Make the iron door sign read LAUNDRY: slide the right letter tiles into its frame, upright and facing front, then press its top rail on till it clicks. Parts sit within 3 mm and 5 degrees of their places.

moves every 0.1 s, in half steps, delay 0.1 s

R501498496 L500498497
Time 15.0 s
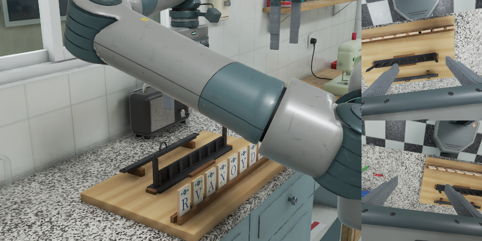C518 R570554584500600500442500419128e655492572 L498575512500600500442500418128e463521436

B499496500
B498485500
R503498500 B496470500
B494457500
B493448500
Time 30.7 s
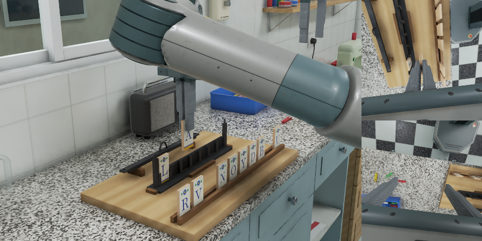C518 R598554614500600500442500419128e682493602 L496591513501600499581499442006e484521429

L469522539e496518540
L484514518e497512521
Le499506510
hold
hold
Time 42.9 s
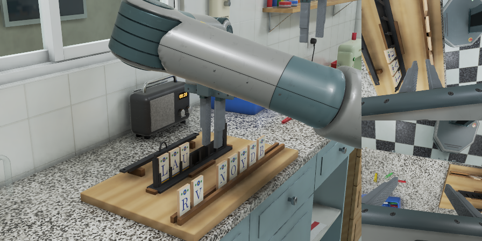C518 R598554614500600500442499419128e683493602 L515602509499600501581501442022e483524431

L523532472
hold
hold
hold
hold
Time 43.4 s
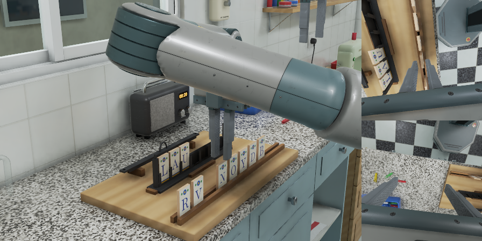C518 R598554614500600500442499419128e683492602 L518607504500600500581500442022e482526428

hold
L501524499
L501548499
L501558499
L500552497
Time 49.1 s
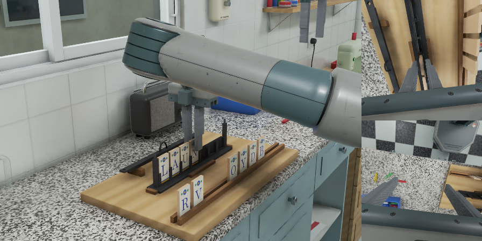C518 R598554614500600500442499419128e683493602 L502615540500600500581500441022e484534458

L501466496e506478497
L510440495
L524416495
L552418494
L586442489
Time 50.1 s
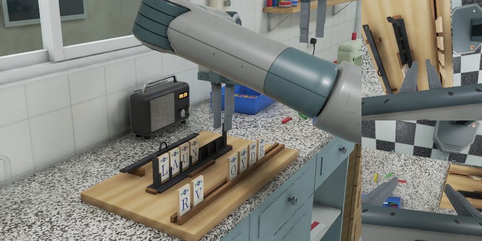C518 R598554614500600500442499419128e683492602 L525601538499600500581501441022e490521462

L586534487
L552536491
L525526493
hold
hold
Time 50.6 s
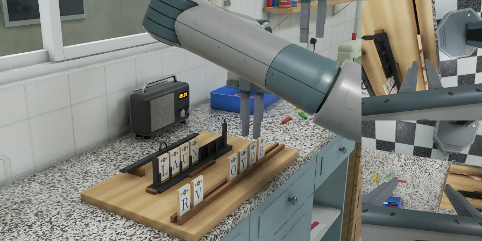C518 R598554614500600500442499419128e682492602 L541606536500600500581500441022e493521469

L503500497
hold
hold
L501524499
L501548499501498499500
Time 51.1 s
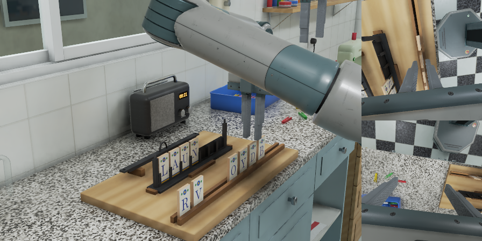C518 R598554614500600500442499419128e683493602 L541607536500600500581500441022e493521469

L501558499
L500550497
L500532497
L500516497
hold
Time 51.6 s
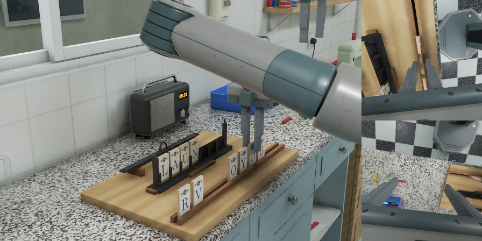C518 R598554614500600500442499419128e683493602 L541616537501600500581500442022e491527471

L501500496500500500478
hold
L500498497
hold
L500494497
L500476497
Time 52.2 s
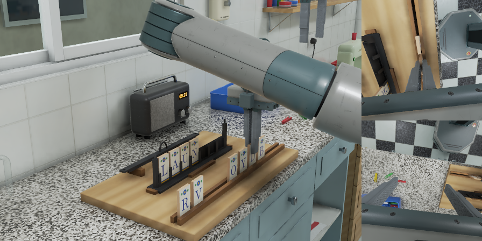C518 R598554614500600500442499419128e683493602 L541617537501600500581499442006e491527471

L500448497e508468491
L500412497
L497386500
L478380507
L450388516
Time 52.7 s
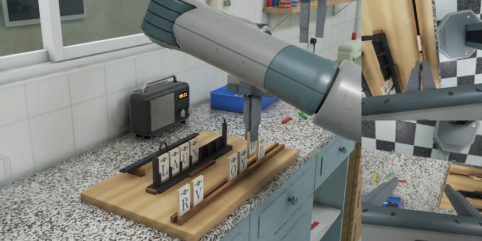C518 R598554614500600500442499419128e683492602 L541606537501600500581500442006e493521468

L413422529
L388456539e492506488
L374484545
L373498546
L391512538
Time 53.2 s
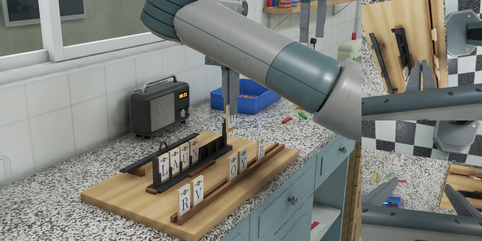C518 R598554614500600500442499419128e682492602 L525591543502600500581499442006e492518464

L418522527
L451522515
hold
hold
L499500499
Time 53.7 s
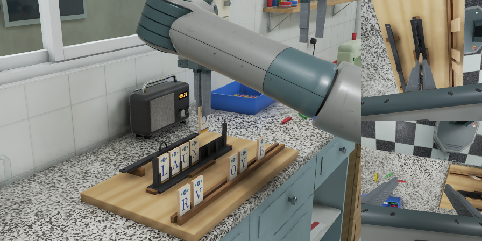C518 R598554614500600500442499419128e683492602 L509594549501600500581499442006e490523466

hold
hold
L500524497501500501500
L501548499
L501562496
L501558496
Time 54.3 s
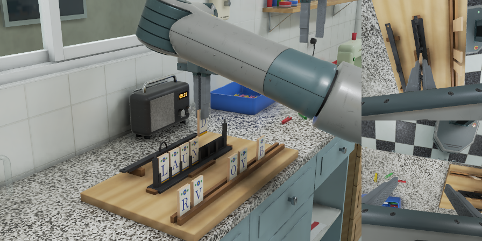C518 R598554614500600500442499419128e683492602 L509598549500600500581500442006e490525466

L500546497
L503538497
L503540497e496520507
L500548497e496524510
L500546497e496524510
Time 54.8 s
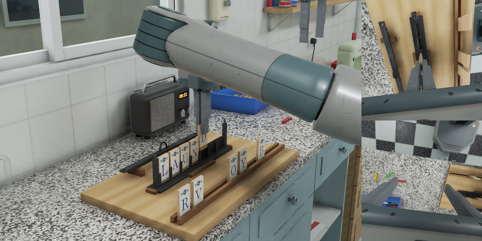C518 R598554614500600500442499419128e683492602 L509608549500600501581500442006e488530467

L500538497
L501522499
hold
hold
hold
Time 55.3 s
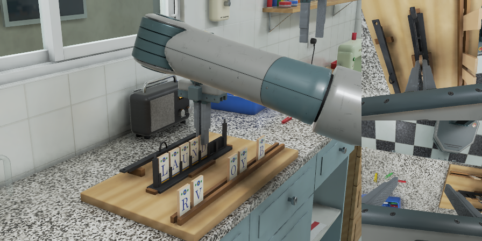C518 R598554614500600500442499419128e683492602 L509615549500600501581500442006e488533467

L500500497500500500516
hold
hold
hold
L501494496
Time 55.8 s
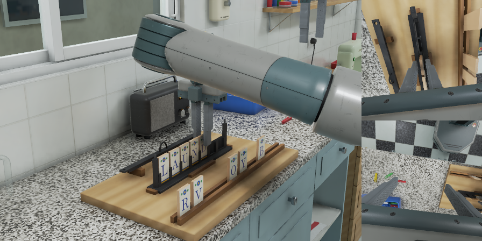C518 R598554614500600500442499419128e683492602 L509615549500600500581500442022e488534468

L501474496
L501450493
L496426478
L492414452
L487432417
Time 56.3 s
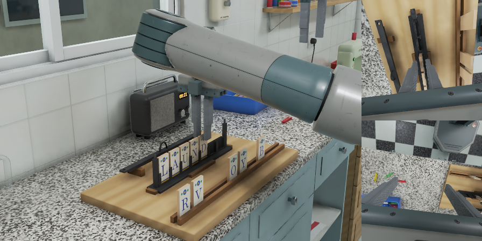C518 R598554614500600500442499419128e683492602 L509609549500600500581500442022e488530466

L481460385e476478393
L478484365e474488375
L474494357
L476498355
L477498354
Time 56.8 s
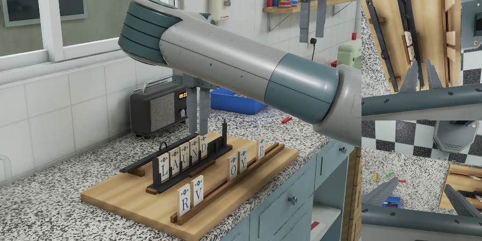C518 R598554613500600500442499418128e683493602 L505601528500600501581501442022e484525445

L477500354
L476500352e500516356
L476500352e508518355
L477500354e515524354
L477506357e522530358
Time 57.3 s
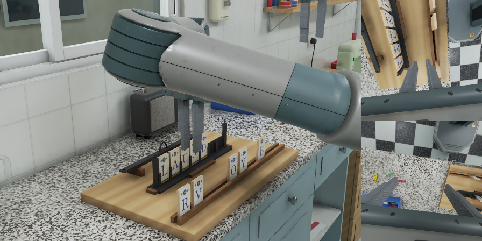C518 R598554614500600499442499419128e683493602 L500601499500600501581501442022e482528415

L477514362
L481528390
L490538423
L495534458
hold
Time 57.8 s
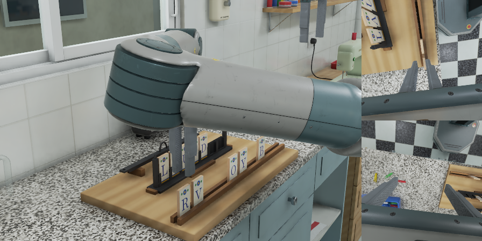C518 R598553613500600500442499419128e683493602 L495605474500600501581501442022e487535389

hold
hold
L503498497
hold
hold
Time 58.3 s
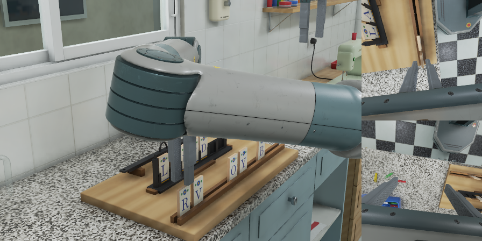C518 R598554614500600500442500419128e682492602 L495607472500600501581500442022e487537387

hold
hold
L501498501
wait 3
L501524499
L503548497
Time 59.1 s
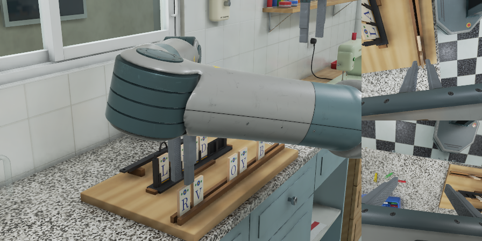C518 R598554613500600500442500419128e682492602 L495607472500600501581500442022e487537387

L503560497
L501550499
L503532500500500500500
hold
hold
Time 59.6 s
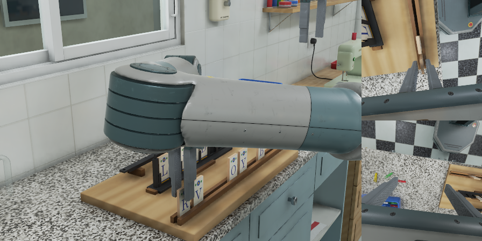C518 R598554613500600500442500419128e682492602 L495617472500600500581500442022e486542388

L501500499500500500478
hold
hold
hold
L501496499
L501476499
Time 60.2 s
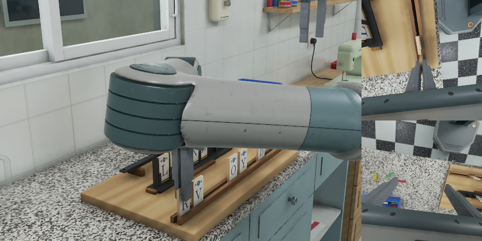C518 R598554613500600500442500419128e682492602 L495617472500600500581500442006e486542388

L501452499e506474500
L501416499e510458501
L503390503e512448505
L508380521e507440525
L515388546
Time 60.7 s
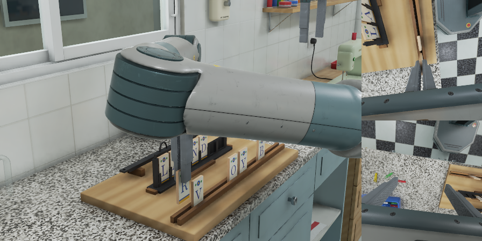C518 R598554613500600500442500419128e682492602 L495604472500600500581500442006e487537387

L522418580
L527452606
L532478625e481454635
L534492632e486462642
L534496634e492468645
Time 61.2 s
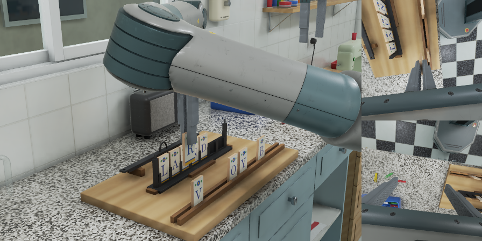C518 R598554614500600500442500419128e682492602 L499591491500600499581499442006e485525404

L534498634e496476643
L534498635e502482643
L535500636e510486643
L534498635
L534498635
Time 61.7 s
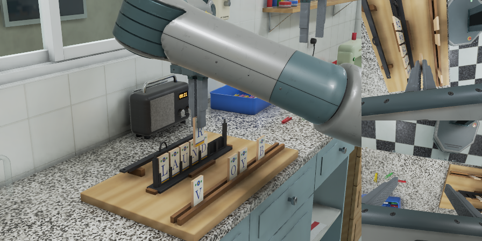C518 R598554614500600500442500419128e683492602 L506591518500600499581499442006e485520433

L534498635
L535498633
L535500633
L532504627e545508626
L526514605
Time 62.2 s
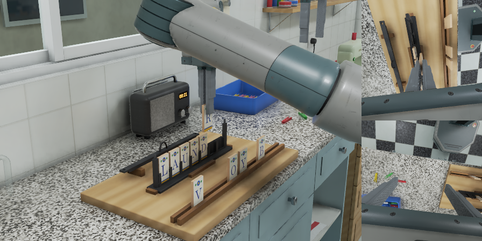C518 R598554614500600500442500419128e683493602 L513591546501600499581499442006e490520461

L519522577
L512520543
hold
hold
hold
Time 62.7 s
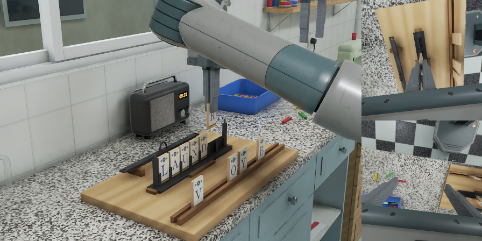C518 R598554614500600500442499419128e683493602 L516595559500600500581500442006e496522475

hold
hold
L500524497
L500546497
L501560496
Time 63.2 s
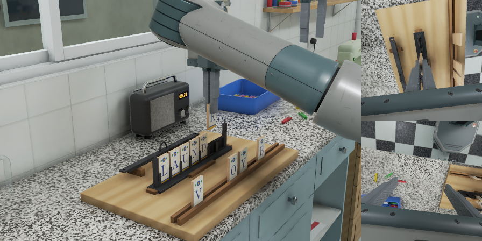C518 R598554614500600500442499419128e683493602 L516596559500600500581500442006e496522476

L501558496
L501546496
L500538497
L501542499
L501548499
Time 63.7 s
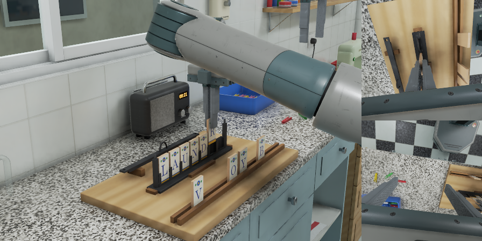C518 R598554614500600500442499419128e683493602 L516607559500600500581500442006e494528477

L500546497
L501538496
L501522496
hold
hold
